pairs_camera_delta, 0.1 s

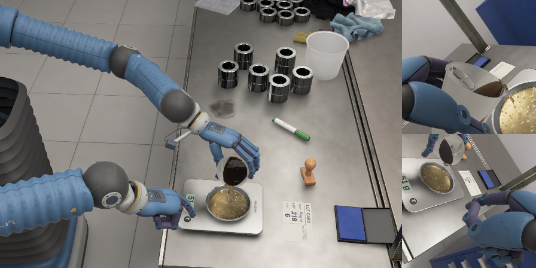R -85 208 1066, 1 72 70, 93 -26 26, 0, tips 35 90 107, 30 118 142, 5 30 68, -9 28 61. L 88 105 1286, 32 83 45, -88 8 47, 80, tips 14 6 143, 23 -89 142, 6 -87 142, -11 -88 137. Camera 1052, -1 -72 -69

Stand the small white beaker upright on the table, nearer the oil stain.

R: position x=+0 y=+0 z=+0 thumb thumb_x=+0 thumb_y=-1 thumb_z=+0 index index_x=+0 index_y=+0 index_z=+0 middle middle_x=+0 middle_y=+0 middle_z=+0 | L: position x=-1 y=-1 z=-3 rotation rx=-8.2 ry=-2.1 rz=+2.3 grip=-15 thumb thumb_x=+0 thumb_y=-11 thumb_z=+2 index index_x=+0 index_y=+8 index_z=+0 middle middle_x=+0 middle_y=+6 middle_z=-1 ring ring_x=+0 ring_y=+4 ring_z=+0
